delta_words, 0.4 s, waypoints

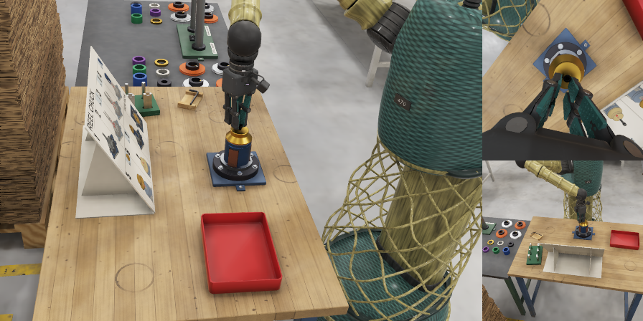R 57 745 1224, 0 100 -1, -77 0 -64, 15. Camera 906, 6 58 81, 100 -10 0

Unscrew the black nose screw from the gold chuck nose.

R right 17 down 1 near 24 tipaway 0 open 61
